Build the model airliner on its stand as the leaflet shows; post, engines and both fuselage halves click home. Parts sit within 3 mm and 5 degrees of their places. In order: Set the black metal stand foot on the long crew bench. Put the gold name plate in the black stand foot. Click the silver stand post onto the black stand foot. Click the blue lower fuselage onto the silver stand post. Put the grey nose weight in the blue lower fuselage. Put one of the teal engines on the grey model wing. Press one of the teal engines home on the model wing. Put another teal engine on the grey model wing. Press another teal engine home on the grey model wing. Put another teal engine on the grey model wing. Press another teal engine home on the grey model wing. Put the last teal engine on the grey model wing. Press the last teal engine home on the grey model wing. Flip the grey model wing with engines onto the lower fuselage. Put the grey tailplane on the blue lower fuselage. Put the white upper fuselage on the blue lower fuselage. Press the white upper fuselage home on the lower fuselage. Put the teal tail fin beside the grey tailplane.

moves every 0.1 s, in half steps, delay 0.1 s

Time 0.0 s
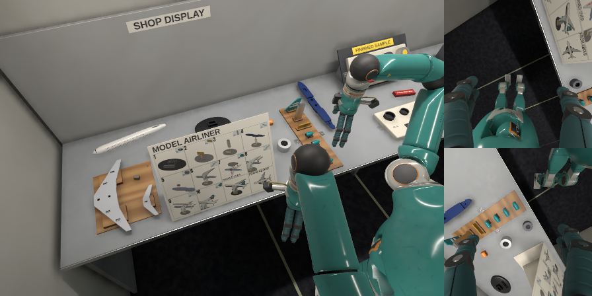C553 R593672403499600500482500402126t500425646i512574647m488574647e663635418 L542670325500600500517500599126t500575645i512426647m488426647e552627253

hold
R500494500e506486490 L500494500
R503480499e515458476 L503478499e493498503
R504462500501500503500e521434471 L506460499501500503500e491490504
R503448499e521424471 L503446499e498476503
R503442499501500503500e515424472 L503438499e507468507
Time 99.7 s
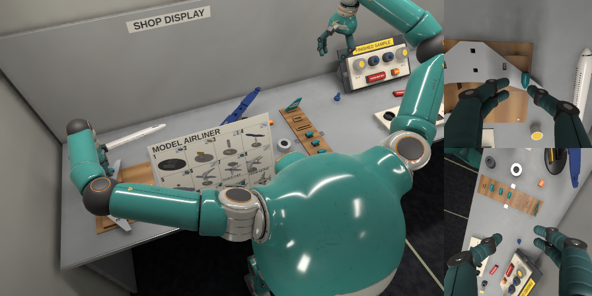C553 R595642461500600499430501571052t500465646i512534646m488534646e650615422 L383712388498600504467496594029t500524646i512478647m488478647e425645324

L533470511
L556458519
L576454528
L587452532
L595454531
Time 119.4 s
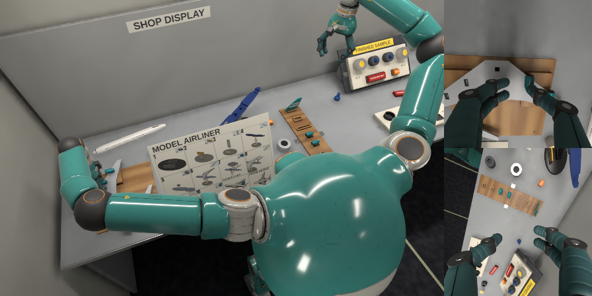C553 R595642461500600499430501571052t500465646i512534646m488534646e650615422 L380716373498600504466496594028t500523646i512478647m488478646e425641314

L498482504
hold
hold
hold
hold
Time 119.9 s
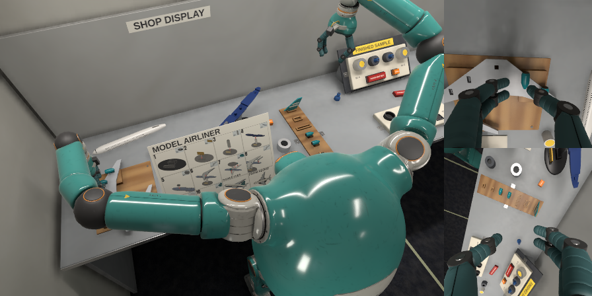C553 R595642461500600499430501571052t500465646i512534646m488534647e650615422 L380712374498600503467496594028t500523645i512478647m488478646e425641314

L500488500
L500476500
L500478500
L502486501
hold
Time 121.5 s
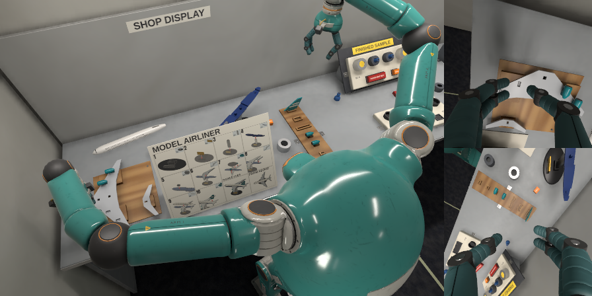C553 R584642466500600499418501558052t500465646i512534646m488534646e644615436 L386707344497600503451496587028t500523645i512478647m488478646e440639293

hold
hold
hold
hold
hold
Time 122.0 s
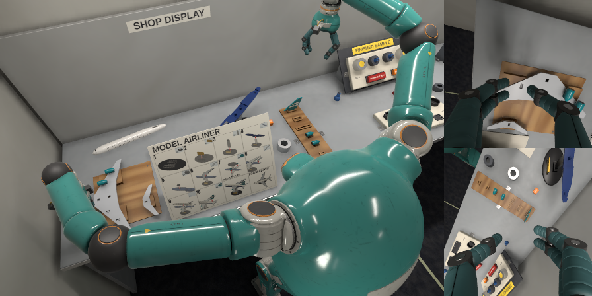C553 R583642466500600499418501558052t500465646i512534646m488534647e643615437 L386708344498600503451496587028t500523645i512478647m488478646e441639292

hold
L516490505
L537476511
L556460516
L571454520498502499500
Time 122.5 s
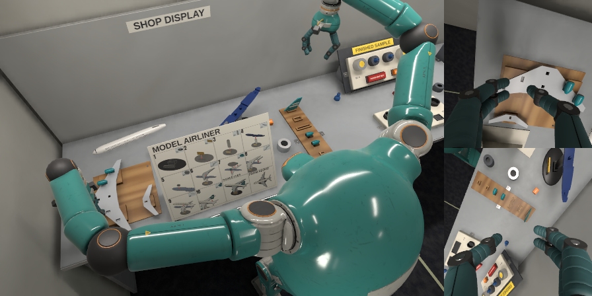C553 R583642466500600499418501558052t500465646i512534646m488534646e643615437 L391704345497600503451496587028t500523645i512478647m488478646e442638290

L580448525
L584442529
L584438529500502500500
L583438530
L584438533498502499500
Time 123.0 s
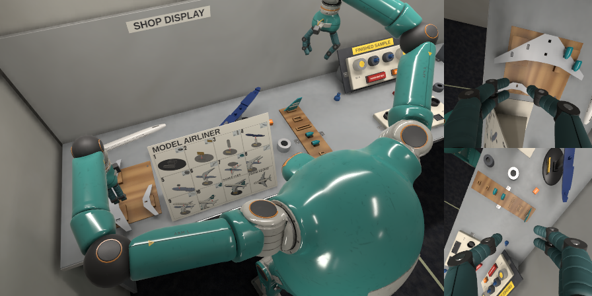C553 R583642466501600499418501558052t500465646i512534646m488534647e643615437 L413689352497600503453496588028t500523645i512478647m488478646e445631284

L584438533
L582440535500502497500
L582440535500502497500
L584442536
L585444537498502499500e490490545
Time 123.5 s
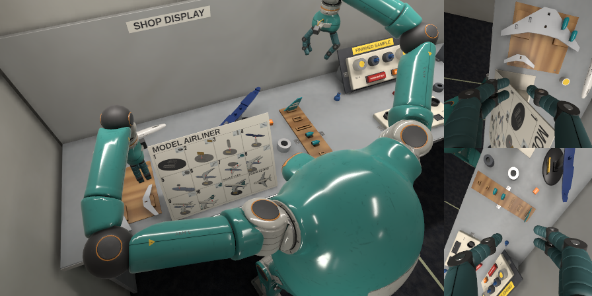C553 R583642466501600499418501558052t500465646i512534646m488534647e643615437 L435673361498600502454497589028t500523645i512478647m488478646e445629287

L587446538497504498500e490488554
L588450537
L593462538
L594460536501502498500
L598470537498504499500
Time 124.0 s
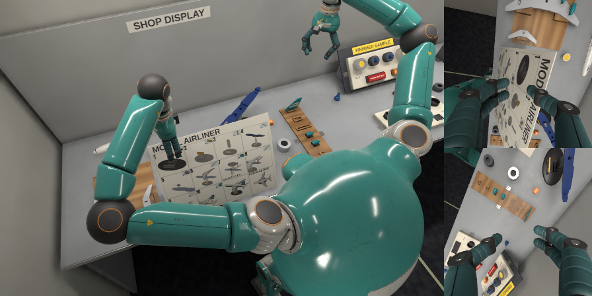C553 R583642466501600499418501558052t500465646i512534646m488534647e643615437 L460659372498600501455499589028t500523645i512478647m488478646e443626302

L599478536498504499500e509480576
L601484537e517468572
L601490537500502497500e522466571
L602498535497504498500
L605500535
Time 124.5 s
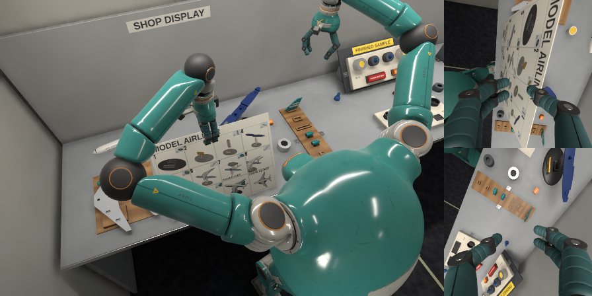C553 R583642466501600499418501558052t500465646i512534646m488534646e643615437 L487655381499600499458500591028t500523645i512478647m488478646e446620322

L602508535498502499500
L602512535500504497500
L599516536
L599522536500502497500
L599528536498502499500
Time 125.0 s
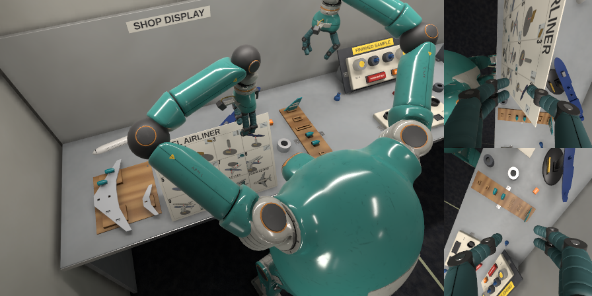C553 R583642466501600499418501558052t500465646i512534646m488534646e643615437 L514657391499600498461502592028t500523645i512478647m488478646e456616345

L597534536498504499500
L594538536
L592544535500502497500e564506564
L589548535500502497500
L587552536
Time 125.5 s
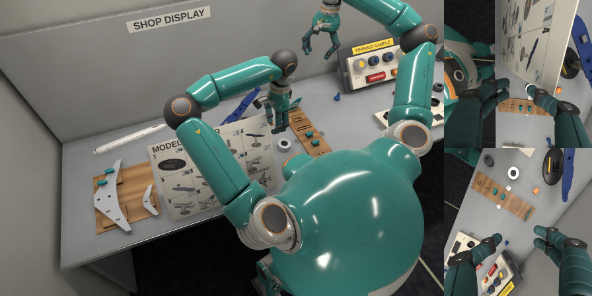C553 R583642466501600499418501558052t500465646i512534646m488534646e643615437 L540668401500600496463504593028t500523645i512478647m488478646e473617366

L583558538500504500500
L583560538
L580564538500502497500
L575566537500502497500
L573568537
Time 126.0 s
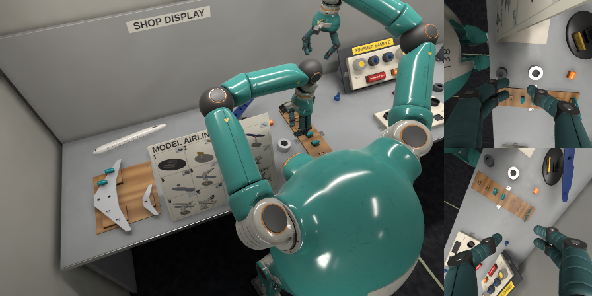C553 R583642466501600499418501558052t500465646i512534646m488534647e643615437 L562684411501600495465505594028t500523645i512478647m488478646e493624380

L574570536501502498500
L573572537
L568570536
L559564534
L552554531
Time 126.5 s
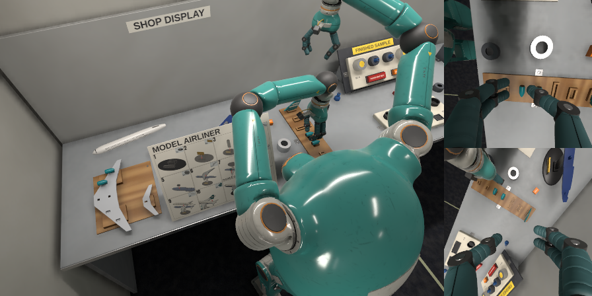C553 R583642466501600499418501558052t500465646i512534646m488534646e643615437 L581703421501600495466505594028t500523645i512478647m488478646e514636388

L543546524
L532536518
L520524513
L514514508500500500500
L506506505
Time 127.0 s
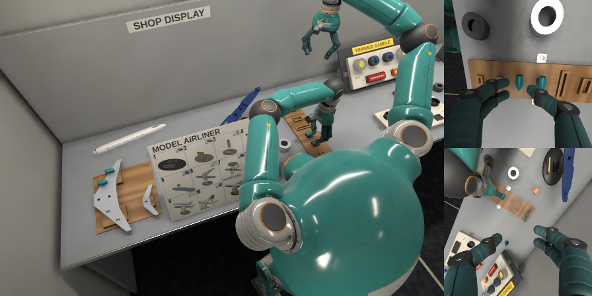C553 R583642466501600499418501558052t500465646i512534646m488534646e643615437 L590713426501600495466505594028t500523645i512478647m488478646e528644389

hold
L500500500
L500500500
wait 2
L502516501
L502534501
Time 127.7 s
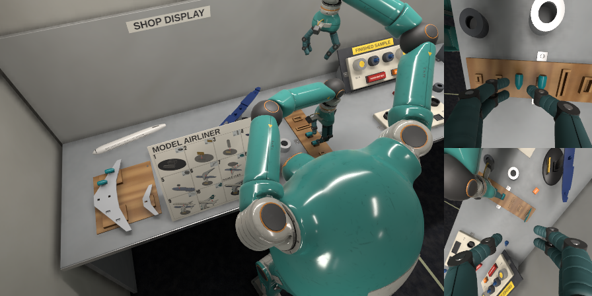C553 R583642466500600499418501558052t500465646i512534646m488534646e643615437 L591713427501600495466505594028t500523645i512478647m488478646e529645389

L500540500
L500536500
L500526500
L500518500
L499510502
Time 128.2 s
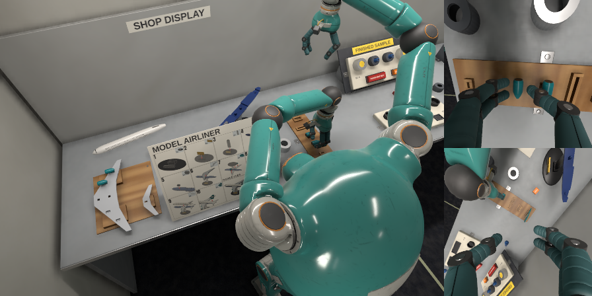C553 R583642466500600499418501558052t500465646i512534646m488534646e643615437 L591722427501600495466505594028t500523645i512478647m488478646e530650389

hold
L500500500
Lt500496500i500504500m500504500
Lt500495500i500505500m500505500
Lt500495500i500505500
Lt500495500i500505500m500505500
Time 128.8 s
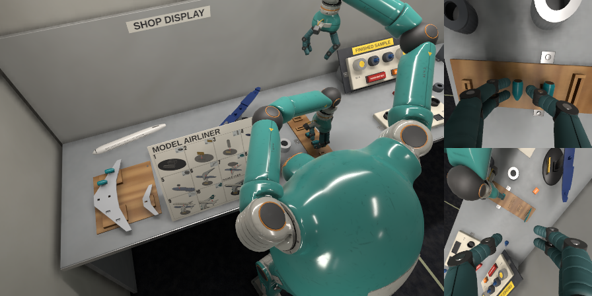C553 R583642466500600499418501558052t500465646i512534646m488534646e644615437 L591723427501600495466505594022t500521645i512481647m488481646e530650389

Lt500495500i500505500m500505500
Lt500495500i500505500m500505500
Lt500500499i500501500m500502500
Lt500494497i500505498m500504498
Lt500488495i500509496m500508497
Lt500483493i500513495m500512495
L500498500
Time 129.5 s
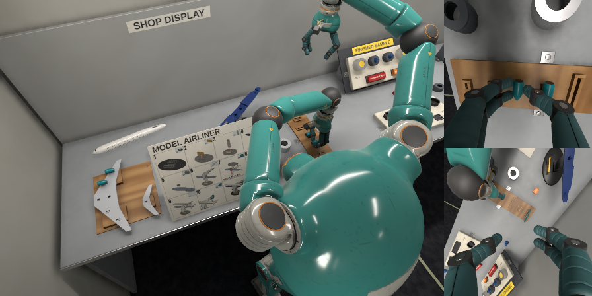C553 R583642466500600499418501558052t500465646i512534646m488534647e643615437 L591723427501600495466505594013t500516645i512485647m488486646e530650389

L500484500i500513495
L500468500
L500470500
L500480500
L500490500
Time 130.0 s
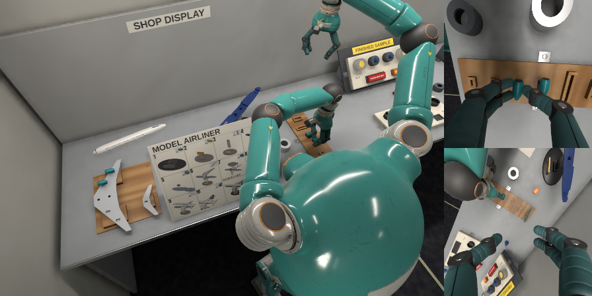C553 R583642466500600499418501558052t500465646i512534646m488534646e644615437 L591718427501600495466505594011t500515645i512486647m488486646e530647389

L500496500
hold
hold
L486486492
L471470482
L453452475
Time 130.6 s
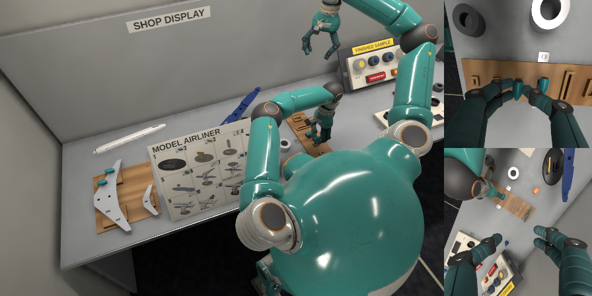C553 R583642466500600499418501558052t500465646i512534646m488534646e643615437 L590716426501600495466505594011t500515645i512486647m488486646e528646389

L441440468500498500500
L433430465
L430426462
L429424461
L429426461
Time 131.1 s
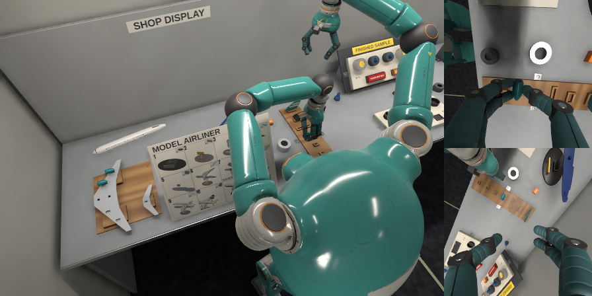C553 R583642466500600499418501558052t500465646i512534646m488534646e644615437 L574699418501600496465504594011t500515645i512486647m488486646e508634387

L427426463
L425428463
L423430465
L422432463
L420436462
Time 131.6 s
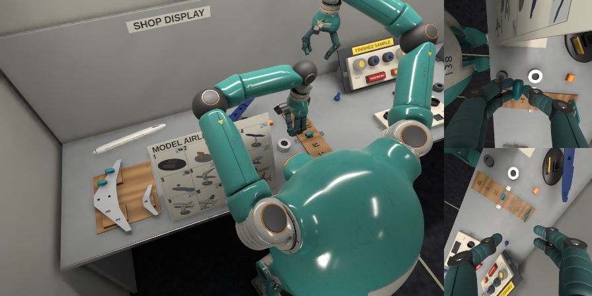C553 R583642466500600499418501558052t500465646i512534646m488534646e644615437 L554680407501600496465504594011t500515645i512486647m488486646e487622377

L416440461497498500500
L413446462
L410450462
L407458459
L403464458
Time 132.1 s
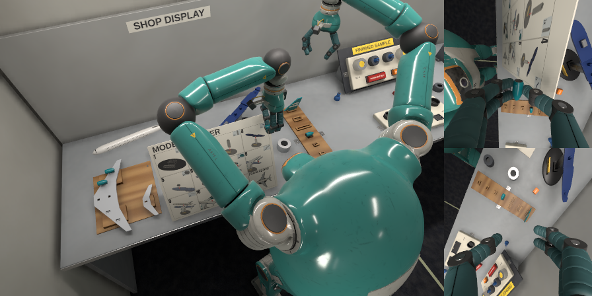C553 R583642466500600499418501558052t500465646i512534646m488534647e644615437 L531664397502600495465505593011t500515645i512486647m488486646e468617361

L401472460
L401478460499498502500
L399486460
L396492461
L397498462
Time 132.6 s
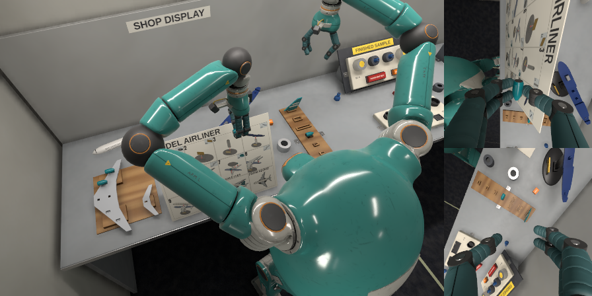C553 R583642466500600499418501558052t500465646i512534646m488534646e644615437 L505657385502600495464505593011t500515645i512486647m488486646e452618339

L396502463e470514412
L398508465e477512413
L398514465
L397520466499498502500
L397522466
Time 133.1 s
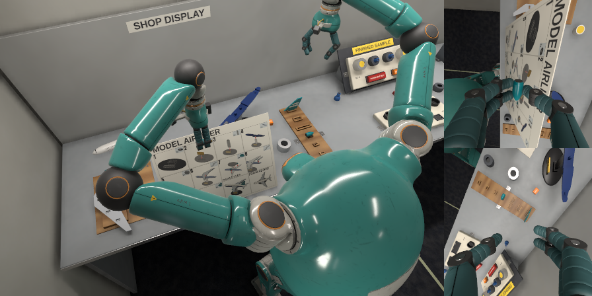C553 R583642466500600499418501558052t500465646i512534646m488534647e644615437 L477658375502600495464506593011t500515645i512486647m488486646e444623315

L398528468
L400532469
L400536469
L401538470
L401542470
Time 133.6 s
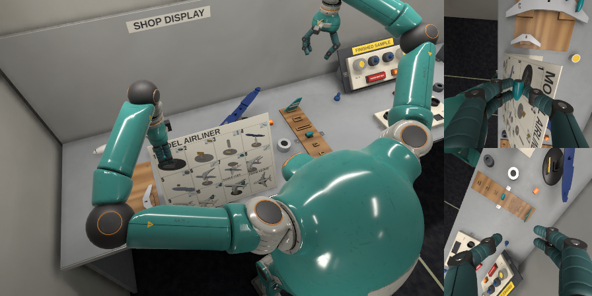C553 R583642466500600499418501558052t500465646i512534646m488534646e644615437 L449666366502600494463506593011t500515645i512486647m488486646e443627298

L403544471499498502500
L404546473
L406548474
L407552472
L407554472e497506500
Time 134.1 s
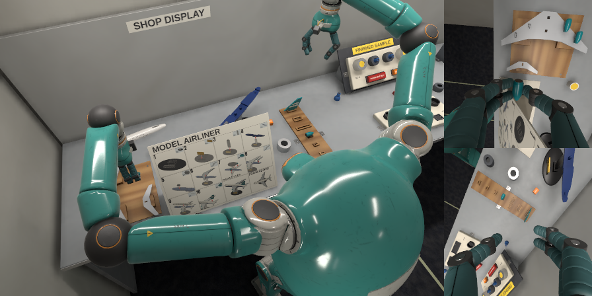C553 R583642466500600499418501558052t500465646i512534646m488534646e644615437 L423678359502600494462507592011t500515645i512486647m488486646e443631292

L410558475e497510508
L415562476
L419572477
L425572479502498501500
L440576483
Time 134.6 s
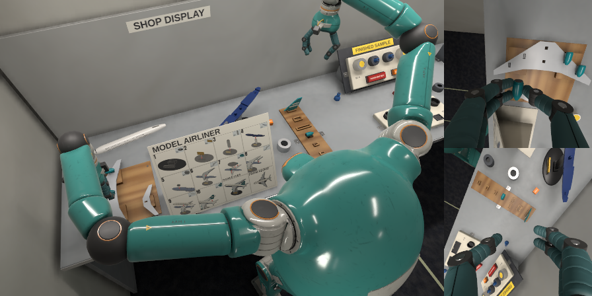C553 R583642466500600499418501558052t500465646i512534646m488534646e643615437 L399695351502600494462507592011t500515645i512486647m488486646e441636295

L454574487
L471564492
L485554496t500486494m500512495
L496540499
L498524499
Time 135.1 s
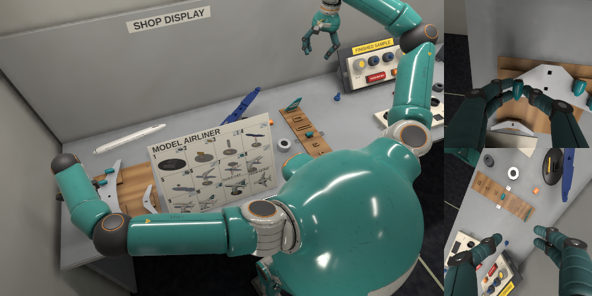C553 R583642466500600499418501558052t500465646i512534646m488534646e644615437 L388713348502600494462506592011t500515645i512486647m488486646e439644300

L500512500
hold
R500500500
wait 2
L499502502
L500506503
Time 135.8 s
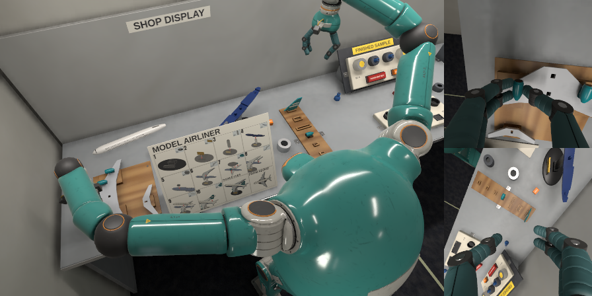C553 R583642466500600499418501558052t500465646i512534646m488534646e643615437 L388716348502600494462506592011t500515645i512486647m488486646e439645300

L500510503
L500512503500500503500
L500512503
L500510503
L500510503
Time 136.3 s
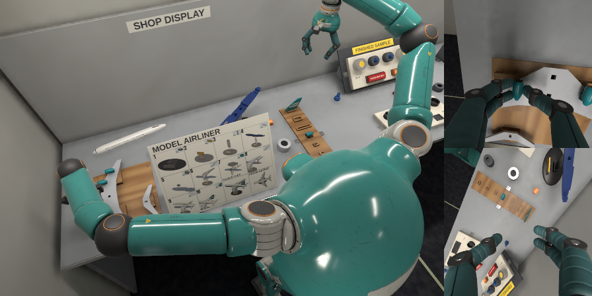C553 R583642466500600499418501558052t500465646i512534646m488534646e643615437 L388719349500600494461505592011t500515645i512486647m488486646e439646301

L500512503
L500512500
L500510500
L500500500
hold
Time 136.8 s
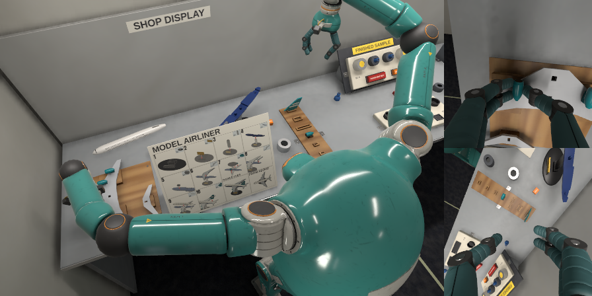C553 R583642466500600499418501558052t500465646i512534646m488534646e643615437 L388721349500600495461505592011t500515645i512486647m488486646e439647301

hold
hold
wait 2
L501504498
L501508498
L501510498
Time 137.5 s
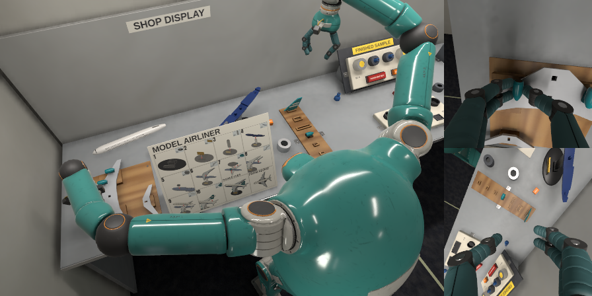C553 R583642466500600499418501558052t500465646i512534646m488534646e643615437 L388720349500600495461505592011t500515645i512486647m488486646e439647301

L501514498
L500500500500500500500
hold
hold
hold
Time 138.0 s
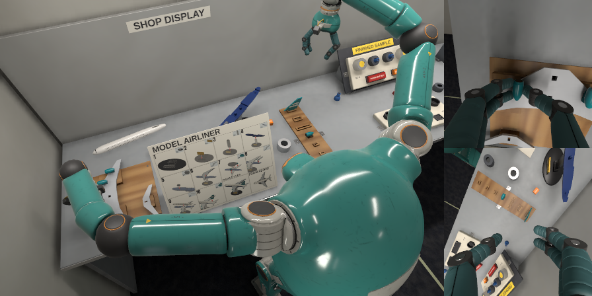C553 R583643466501600499418501558052t500465646i512534646m488534646e643615437 L388720349500600495461505592011t500515645i512486646m488486646e439647301

hold
hold
L497498500
L499494502
L500494500
hold
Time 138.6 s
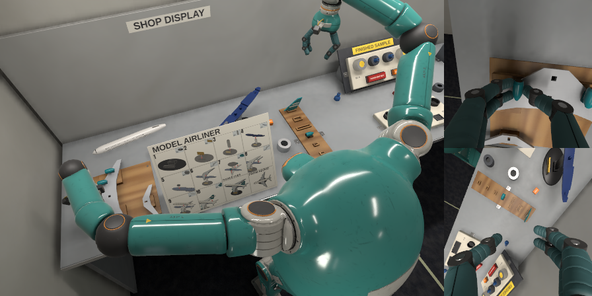C553 R583642466500600499418501558052t500465646i512534646m488534646e643615437 L388720349500600495461505592011t500515645i512486646m488486646e439646301

hold
hold
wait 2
L500502500500504497500
L500504500
L500508500i500514494
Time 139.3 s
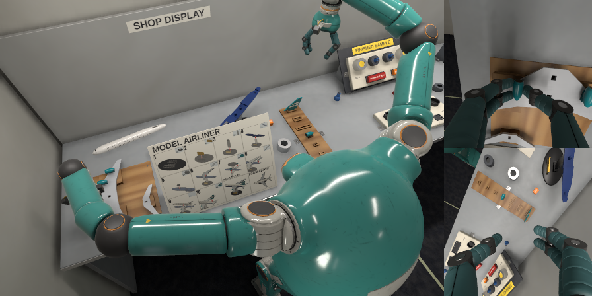C553 R583642466500600499418501558052t500465646i512534646m488534647e644615437 L388720349501600495462505593011t500515645i512486646m488487646e439646301

L500508500
L500508500
L500510500
L500500500
hold
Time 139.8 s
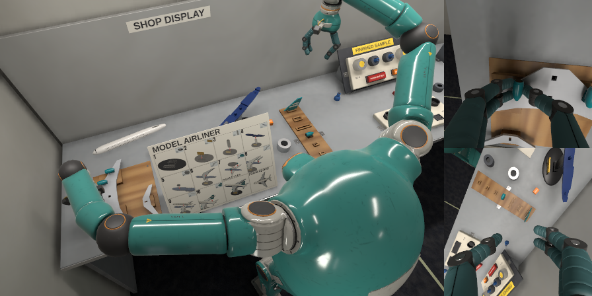C553 R583642466500600499418501558052t500465646i512534646m488534646e643615437 L388721349501600495463505593011t500515645i512486646m488486646e439647301

hold
hold
hold
hold
Lt500492497i500507497m500507498
Lt500499500i500501500m500501500
